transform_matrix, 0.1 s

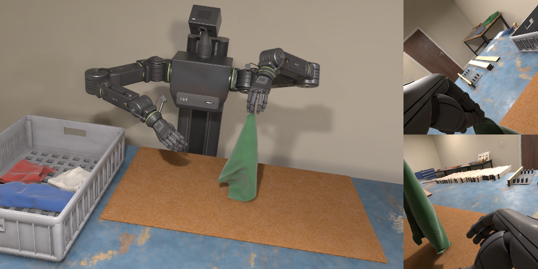R 540 1 163, -23 78 -59, 95 30 2, 46, tips 13 10 105, 18 69 105, 3 69 105, -10 69 102, -23 71 92. L 598 225 339, 23 -6 -97, -94 26 -24, 0, tips 13 -37 105, 21 -38 104, 6 -41 107, -11 -38 103, -24 -40 92. Base. Camera 1873 167 807, -91 -7 -41, -12 99 10
right matrix: -0.187 0.955 -0.230 0.540 0.557 0.296 0.776 0.001 0.809 0.017 -0.588 0.163; gripper: 0.046; thumb: 0.013 0.010 0.105; index: 0.018 0.069 0.105; middle: 0.003 0.069 0.105; ring: -0.010 0.069 0.102; little: -0.023 0.071 0.092
left matrix: -0.266 -0.935 0.233 0.598 -0.964 0.258 -0.065 0.225 0.000 -0.242 -0.970 0.339; gripper: 0.000; thumb: 0.013 -0.037 0.105; index: 0.021 -0.038 0.104; middle: 0.006 -0.041 0.107; ring: -0.011 -0.038 0.103; little: -0.024 -0.040 0.092
base: 0.000 0.000 0.000

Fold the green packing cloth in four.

right matrix: -0.142 0.963 -0.230 0.546 0.492 0.270 0.827 0.009 0.859 0.005 -0.512 0.166; thumb: 0.013 0.010 0.104
left matrix: -0.258 -0.935 0.245 0.599 -0.966 0.250 -0.064 0.223 -0.002 -0.253 -0.968 0.355; thumb: 0.014 -0.056 0.096; index: 0.016 -0.029 0.099; middle: 0.004 -0.033 0.102; little: -0.023 -0.040 0.092
